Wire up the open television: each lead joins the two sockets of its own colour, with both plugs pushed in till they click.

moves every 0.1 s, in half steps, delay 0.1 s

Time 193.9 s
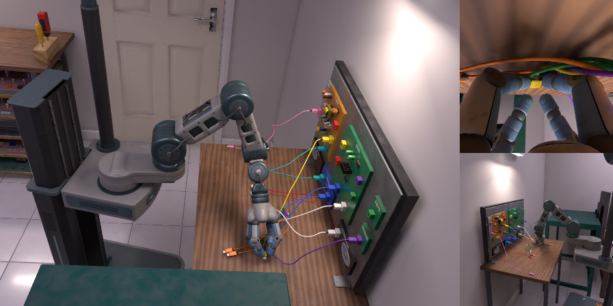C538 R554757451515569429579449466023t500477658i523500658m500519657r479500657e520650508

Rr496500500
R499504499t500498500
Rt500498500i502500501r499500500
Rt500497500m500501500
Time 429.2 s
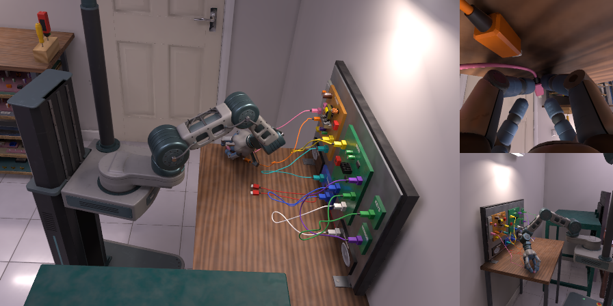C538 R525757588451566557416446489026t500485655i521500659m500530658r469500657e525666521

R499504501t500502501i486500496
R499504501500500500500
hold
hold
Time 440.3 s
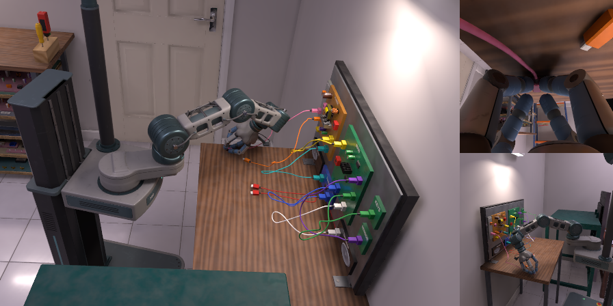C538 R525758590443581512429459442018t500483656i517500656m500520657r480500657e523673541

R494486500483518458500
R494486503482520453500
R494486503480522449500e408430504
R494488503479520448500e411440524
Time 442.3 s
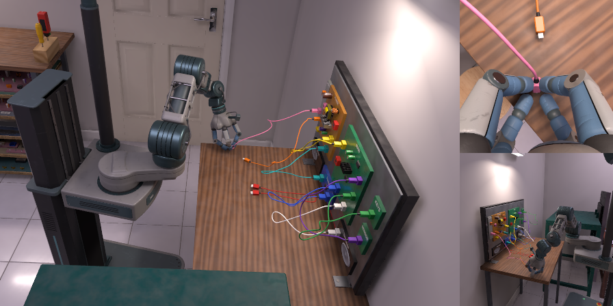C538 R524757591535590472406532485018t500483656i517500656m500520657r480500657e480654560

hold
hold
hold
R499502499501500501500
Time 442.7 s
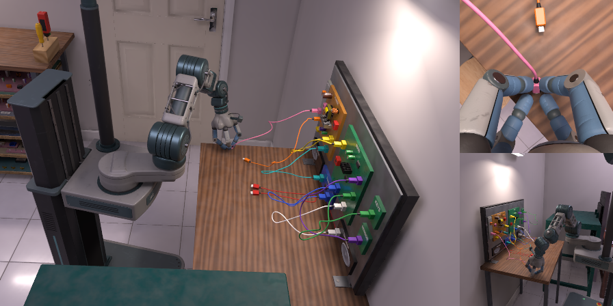C538 R523757592527594478404525487018t500483656i517500656m500520657r480500657e482652556

hold
hold
hold
hold
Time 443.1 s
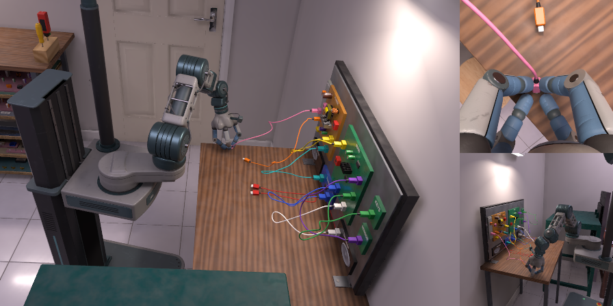C538 R523757592527594479404525487018t500483656i517500656m500520657r480500657e483652556

hold
hold
hold
hold
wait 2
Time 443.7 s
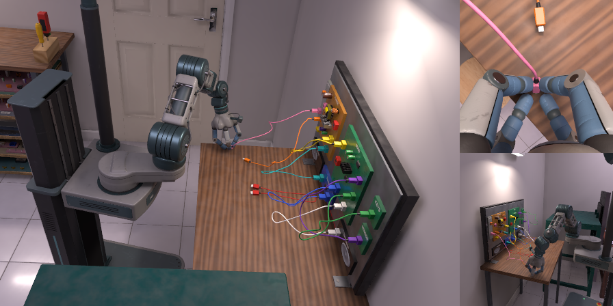C538 R523757592527594479404525487018t500483656i517500656m500520657r480500657e483652556

hold
hold
hold
hold
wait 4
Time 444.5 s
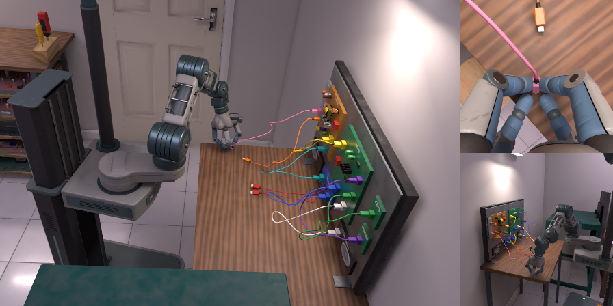C538 R523757592527594479404525487018t500483656i517500656m500520657r480500657e483652556

hold
hold
hold
hold
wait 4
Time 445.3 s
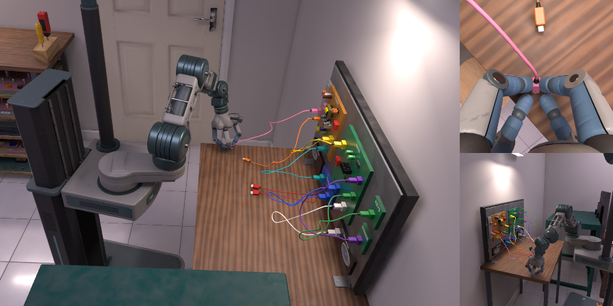C538 R523757592527594479404525487018t500483656i517500656m500520657r480500657e483652556

hold
hold
hold
hold
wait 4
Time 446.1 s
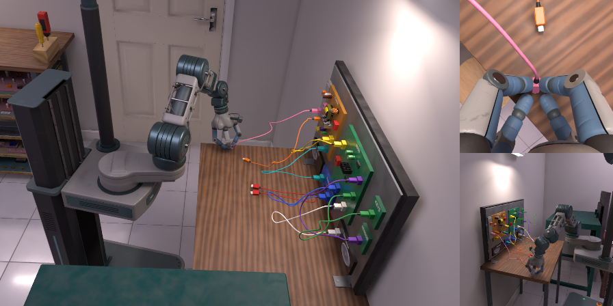C538 R523757592527594479404525487018t500482657i517500656m500520657r480500657e483652556

hold
hold
hold
hold
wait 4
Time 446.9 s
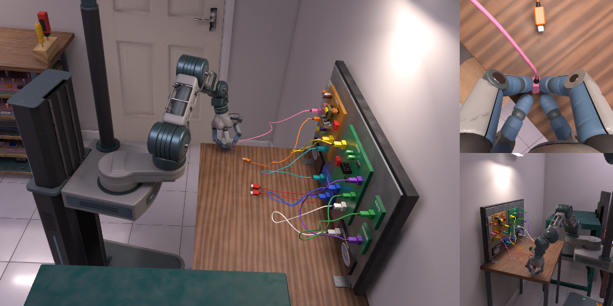C538 R523757592527594479404525487018t500482657i517500656m500520657r480500657e483652556

hold
hold
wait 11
Rm500492500r508500500
hold
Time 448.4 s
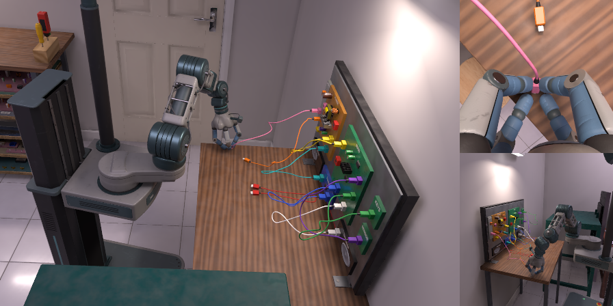C538 R523757592527594479404525487018t500482657i517500656m500520657r480500657e483652556

hold
Rr507500499
Rr508500499
Rm500499500r508500499
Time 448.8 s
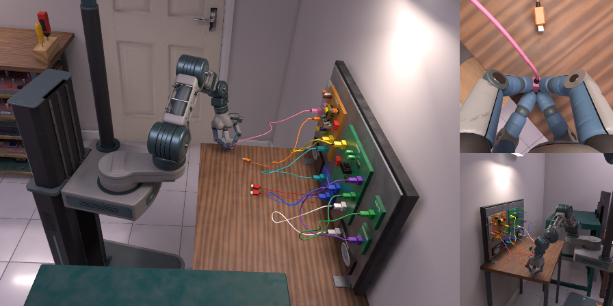C538 R523757592527594479404525487011t500482657i517500656m500512657r488500658e483652556

hold
hold
Rr497500499
Rr492500500
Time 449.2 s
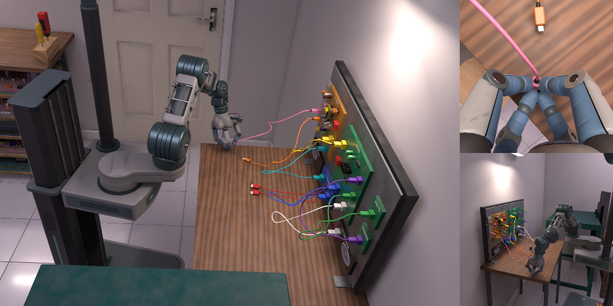C538 R523757592527594479404525487013t500482657i517500656m500513658r491500658e483652556

Rr490500500
Rr491500500
Rr497500499
Ri477500487r504500499
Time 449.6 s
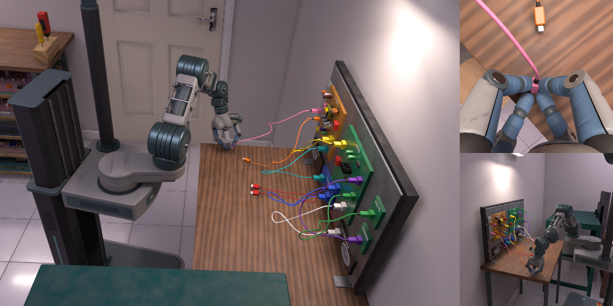C538 R523757592527594479404525487012t500481657i516500655m500512658r481500658e483652556

hold
hold
hold
Rr507500500
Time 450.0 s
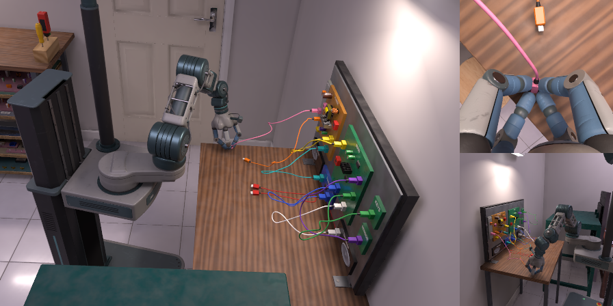C538 R523757592527594479404525487012t500481657i516500655m500512658r485500657e483652556

Rm500498499r510500499
Rm500497499
Rm500498500r509500499
Rm500499500r507500498
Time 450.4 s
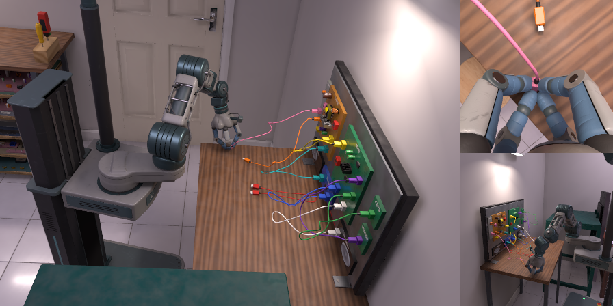C538 R523757592527594479404525487012t500481657i516500655m500512658r490500658e483652556

Rr505500496
hold
Rr491500500
Ri481500489r496500499
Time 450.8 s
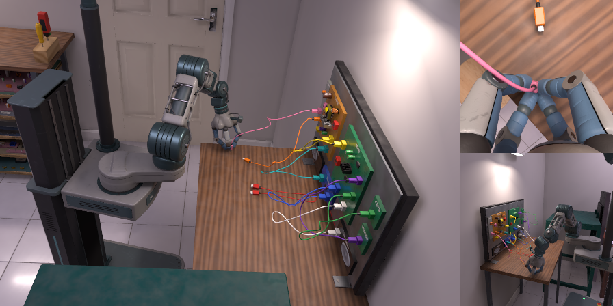C538 R523757592527594479404525487014t500480658i513500654m500513659r490500658e483652556

Rr498500500
Rt500518491
Rr502500500
hold
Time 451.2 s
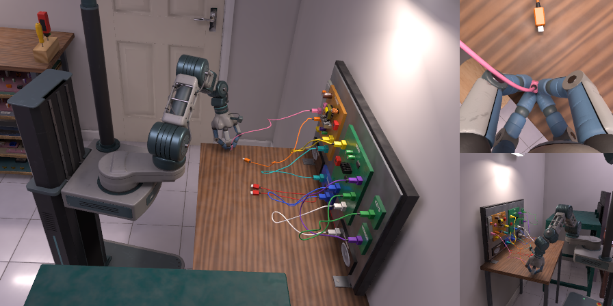C538 R523757592527594479404525487013t500480658i513500654m500512658r487500658e483652556

R501498499496500499500
R503492497489500491500
R506492497480498483500
R507498499469498474500
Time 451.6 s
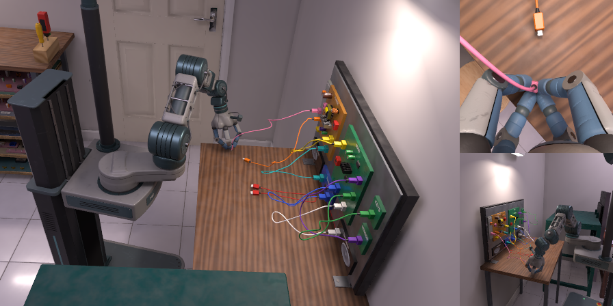C538 R524756591531591474405528485013t500480658i513500654m500512658r487500658e482653558

R507504496468498473500
R504508496472498474500
R506510494482498482500
R503514497490500490500
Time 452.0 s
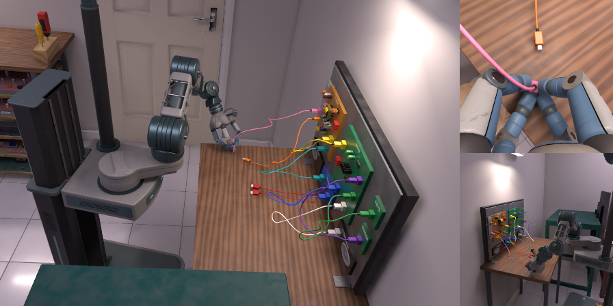C538 R526756590544579458410539478013t500480658i513500654m500512658r487500658e475661572

R500514500
R497512500
R496510501
R493510504500498503500r501500500
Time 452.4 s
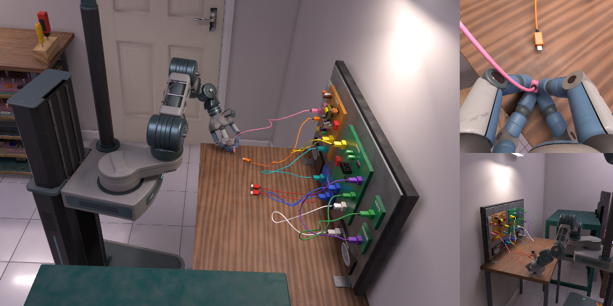C538 R526758590548575455412542477014t500480658i513500654m500512658r488500658e473664576

R492510506501500504500r501500500
R492508506503500506500r501500500
R492508506506500508500
R490506507508500511500
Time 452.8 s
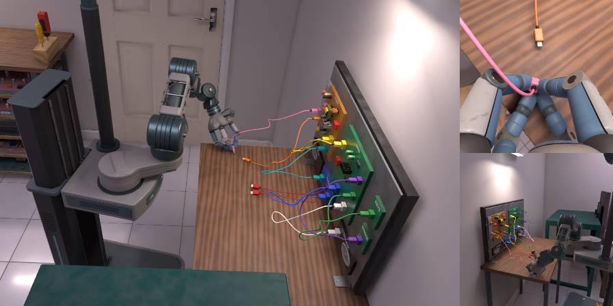C538 R524759591547576456412541477013t500480658i513500655m500511658r489500657e473664576

R490504507508500511500m500501500
R489504508507500513500
R494504506507500510500r499500500
R497506503
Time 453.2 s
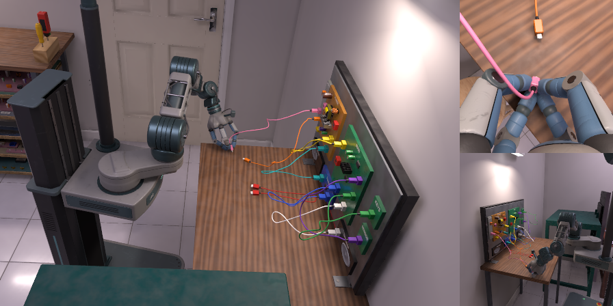C538 R523758592541581459409536479013t500479658i513500654m500512658r489500657e474662573

hold
R499506501
hold
R500498500m500499500
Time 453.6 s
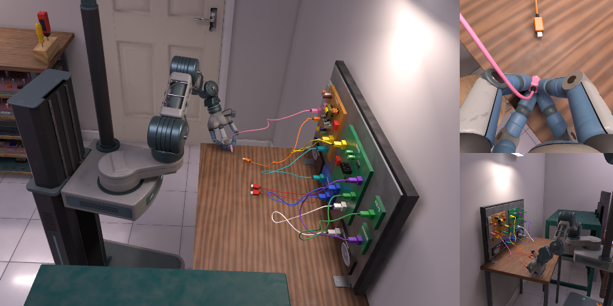C538 R522758592541582460409536480013t500479658i513500654m500512658r489500657e475661572

R500474500
R503444497504500499500m500499500
R509414492509500492500e493454459
R514400486511500483500
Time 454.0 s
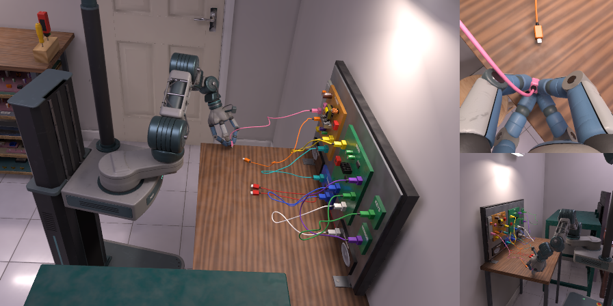C538 R523751592542583462409537480014t500480658i513500654m500512658r488500657e474657570

R521396479517500475500
R527394476523500469500
R528392472524500468500
R528392472523502466500
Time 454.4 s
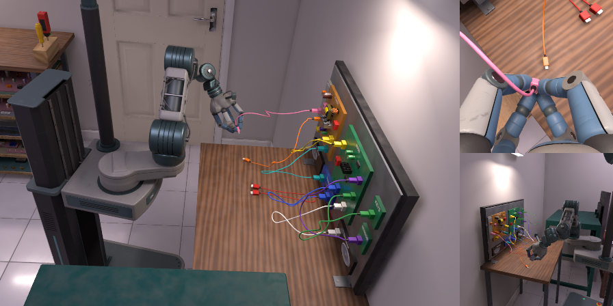C538 R528728588557578474418555487014t500480658i513500654m500512658r488500657e471644556

R528394475523502466500
R530396476523500466500
R530394473523500466500
R528398475521500468500
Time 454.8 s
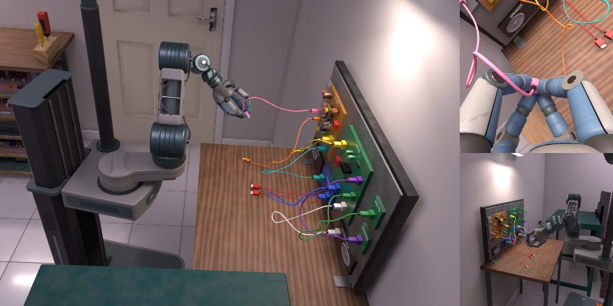C538 R535705583574566486433575498014t500480658i513500654m500512658r488500657e469634541

R524410479518502470500
R520430483516502476500
R511462492509500486500
hold
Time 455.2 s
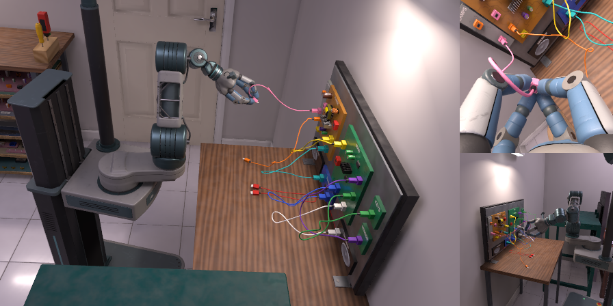C538 R540688579585552494448585509014t500480658i513500654m500512658r488500657e468630530

hold
hold
hold
hold
hold
